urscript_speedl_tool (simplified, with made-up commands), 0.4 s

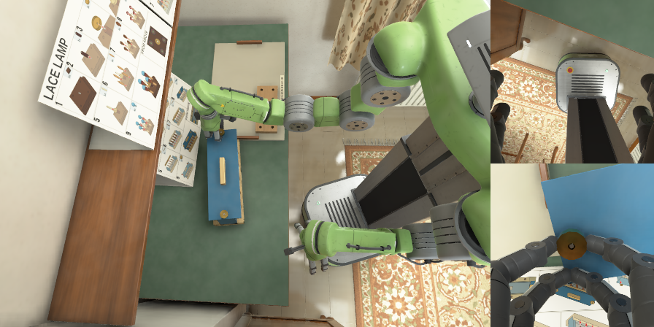R -196 1060 507, 0 100 0, -11 0 -99, 21, tips 18 -19 146, 18 18 146, -18 3 146, -18 -7 146. L 121 1034 84, -1 100 0, -27 0 96, 126, tips 18 74 147, 18 -74 147, -18 -74 147, -18 74 147. Base. Camera 1213, -8 94 33, 100 8 0

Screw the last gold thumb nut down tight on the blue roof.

right: speedl(in_tool([0.012, -0.030, 0.001, 0.01, -0.01, 1.83]), a=5)
right: rq_move(242)
right: set_thumb([0.000, 0.000, 0.000])
right: set_index([0.000, 0.000, 0.000])
right: set_middle([0.000, 0.000, 0.000])
right: set_ring([0.000, 0.000, 0.000])
left: speedl(in_tool([0.000, 0.000, 0.000, 0.00, 0.00, 0.00]), a=5)
left: rq_move(0)
left: set_thumb([0.000, 0.000, 0.000])
left: set_index([0.000, 0.000, 0.000])
left: set_middle([0.000, 0.000, 0.000])
left: set_ring([0.000, 0.000, 0.000])
set_base([0.000, 0.000, 0.000])
